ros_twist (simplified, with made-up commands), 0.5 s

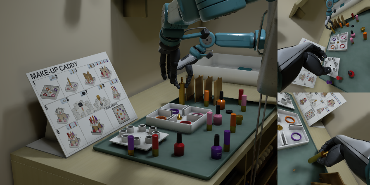R 537 -182 100, 1 0 -100, 87 50 1, 16, tips 15 29 124, 24 61 125, 6 60 125. L 356 259 258, 0 0 -100, -71 71 0, 35, tips 15 -22 124, 24 -72 125, 6 -72 125. Base. Camera -208 1301 562, 52 -80 -28, -84 -54 -2

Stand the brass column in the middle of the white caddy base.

right_twist: {linear: {x: -0.011, y: 0.024, z: 0.068}, angular: {x: 0.00, y: 0.00, z: 0.22}}
right_gripper: {position: 0.001}
right_thumb: {thumb_x: 0.000, thumb_y: 0.000, thumb_z: 0.000}
right_index: {index_x: 0.000, index_y: 0.000, index_z: 0.000}
right_middle: {middle_x: 0.000, middle_y: -0.003, middle_z: 0.000}
left_twist: {linear: {x: 0.000, y: 0.000, z: 0.000}, angular: {x: 0.00, y: 0.00, z: 0.00}}
left_gripper: {position: 0.035}
left_thumb: {thumb_x: 0.000, thumb_y: 0.000, thumb_z: 0.000}
left_index: {index_x: 0.000, index_y: 0.000, index_z: 0.000}
left_middle: {middle_x: 0.000, middle_y: 0.000, middle_z: 0.000}
cmd_vel: {linear: {x: 0.000, y: 0.000}, angular: {z: 0.000}}
